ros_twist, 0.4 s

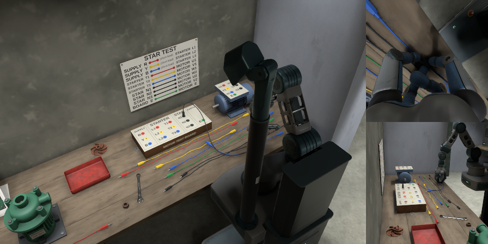R 320 -214 778, 1 -8 -100, -8 99 -8, 0, tips 0 -34 157, 19 0 158, 0 -23 99, -9 0 154. Base. Camera -532 624 2006, 67 -32 -67, -49 -87 -7

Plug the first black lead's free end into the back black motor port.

twist: {linear: {x: 0.000, y: 0.000, z: 0.000}, angular: {x: 0.00, y: 0.00, z: 0.00}}
gripper: {position: 0.000}
thumb: {thumb_x: 0.000, thumb_y: 0.000, thumb_z: 0.000}
index: {index_x: -0.015, index_y: 0.000, index_z: -0.006}
middle: {middle_x: 0.000, middle_y: 0.000, middle_z: 0.000}
ring: {ring_x: 0.000, ring_y: 0.000, ring_z: 0.000}
cmd_vel: {linear: {x: 0.000, y: 0.000}, angular: {z: 0.000}}
